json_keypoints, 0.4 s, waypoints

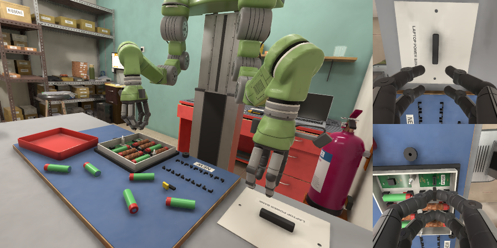R 433 -44 90, 0 17 -98, -100 1 0, 0, tips 19 -7 145, 18 7 146, -18 4 144, -18 -4 144. L 471 424 88, 0 0 -100, 100 -2 0, 31, tips 19 24 147, 18 -24 147, -18 -24 146, -18 24 146. Base. Camera 878 488 314, -78 -55 -28, -59 80 9
{"right": {"points": [433.3, -65.3, 208.5, 443.4, -44.6, 90.3, 423.4, -44.4, 90.3], "thumb": [18.7, -6.6, 144.9], "index": [18.4, 7.2, 145.9], "middle": [-18.4, 4.2, 144.3], "ring": [-18.4, -4.2, 144.3]}, "left": {"points": [471.2, 423.9, 208.0, 496.4, 423.2, 87.9, 445.3, 424.0, 88.1], "thumb": [18.7, 23.5, 146.7], "index": [18.4, -23.6, 146.6], "middle": [-18.4, -23.8, 146.3], "ring": [-18.4, 23.7, 146.1]}, "base": [0.0, 0.0, 0.000]}

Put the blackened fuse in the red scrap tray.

{"right": {"points": [564.8, -155.5, 209.8, 574.8, -135.1, 91.5, 554.8, -134.8, 91.6], "thumb": [17.7, 31.4, 113.9], "index": [18.4, -45.8, 90.9], "middle": [-18.4, -44.2, 93.2], "ring": [-18.4, 44.2, 93.2]}, "left": {"points": [471.3, 424.0, 207.9, 496.6, 423.3, 87.8, 445.4, 424.1, 88.0], "thumb": [18.7, 23.2, 146.3], "index": [18.4, -23.7, 146.5], "middle": [-18.4, -23.5, 146.1], "ring": [-18.4, 23.3, 146.0]}, "base": [-0.1, 0.0, 0.000]}
